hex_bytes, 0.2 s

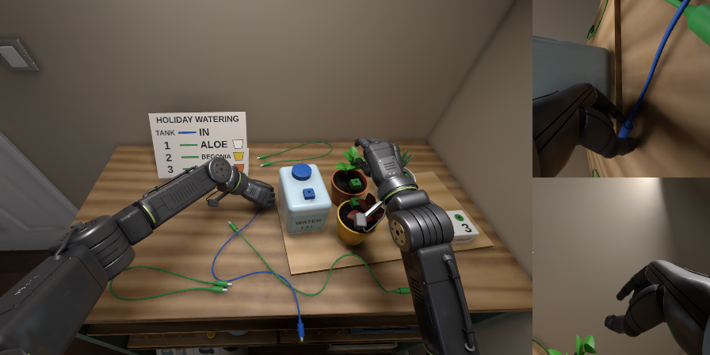R 203 356 399, -5 53 85, -21 -84 51, 15, tips 12 20 105, 13 58 105, 5 37 62, -8 34 56, -18 33 50. L -1 596 449, 30 82 49, -85 0 53, 13, tips 11 -21 105, 12 -57 105, 5 -36 62, -8 -34 55, -18 -33 50. Base. Head -1 48. Camera 608, 0 74 67, 100 0 0

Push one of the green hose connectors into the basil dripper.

7FC7FE7FE800800800D20800800800800800800800800800800800800800800800800800800800800800EF47FF7EE801800800800800800800800800800800800800800800800800800
